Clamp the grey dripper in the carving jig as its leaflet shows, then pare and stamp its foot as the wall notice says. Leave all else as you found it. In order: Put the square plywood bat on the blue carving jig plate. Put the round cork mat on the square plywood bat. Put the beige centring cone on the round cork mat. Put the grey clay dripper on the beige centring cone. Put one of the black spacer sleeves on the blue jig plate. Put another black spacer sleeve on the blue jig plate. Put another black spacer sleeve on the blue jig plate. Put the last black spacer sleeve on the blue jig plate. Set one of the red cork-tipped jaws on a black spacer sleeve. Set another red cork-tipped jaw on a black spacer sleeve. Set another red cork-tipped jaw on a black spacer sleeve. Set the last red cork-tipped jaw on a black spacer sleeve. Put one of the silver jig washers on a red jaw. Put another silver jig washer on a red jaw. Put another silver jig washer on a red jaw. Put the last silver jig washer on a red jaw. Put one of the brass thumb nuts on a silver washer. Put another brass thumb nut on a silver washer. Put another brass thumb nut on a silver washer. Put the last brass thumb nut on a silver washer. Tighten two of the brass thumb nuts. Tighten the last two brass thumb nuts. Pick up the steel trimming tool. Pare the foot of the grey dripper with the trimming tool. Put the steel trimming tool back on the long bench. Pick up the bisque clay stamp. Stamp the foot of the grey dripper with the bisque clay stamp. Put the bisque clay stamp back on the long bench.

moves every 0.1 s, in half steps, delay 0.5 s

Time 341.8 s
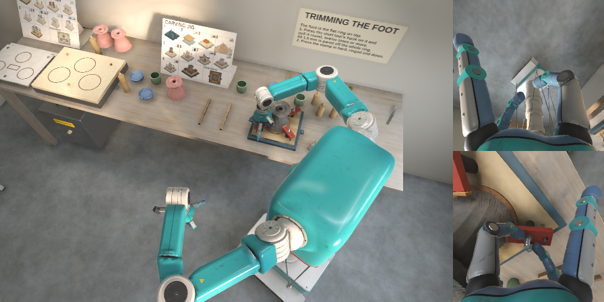C559 R544796468508600504404506527022t500482611i593500611m500518611r404500609e609737485 L461772339500600500429500570022t500518611i594500610m500483611r406500610e467709267

R598460528i502500498
R610482530497500504500
R614492533
R616494534498500502500i504500497
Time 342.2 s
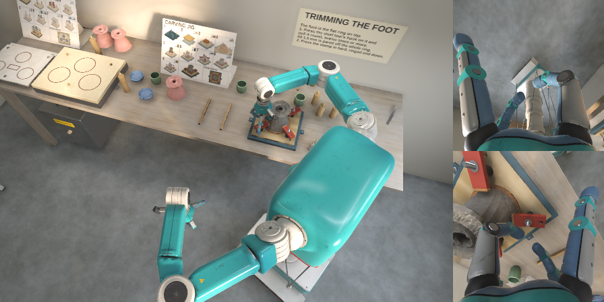C559 R543780467507600504404506527022t500482611i592500612m500518611r404500609e608730486 L461772339500600500429500570022t500518611i594500610m500483611r406500610e467709267

R614494533497500504500
R614494533
R614494533498500502500i503500497
R612494533498500502500i503500497
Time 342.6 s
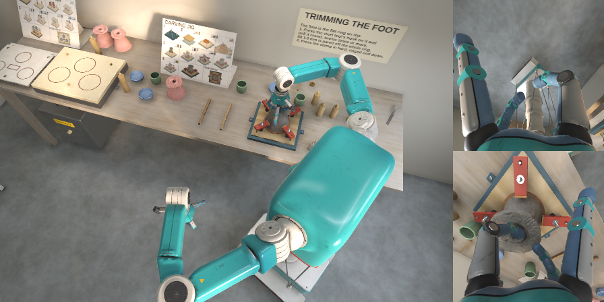C559 R564773474505600503404504527022t500482611i590500614m500518611r404500609e628724488 L461772339500600500429500570022t500518611i594500610m500483611r406500610e467709267

R606494532497500504500i503500497
R596494528i502500498
R577494522500500502500
R554496515
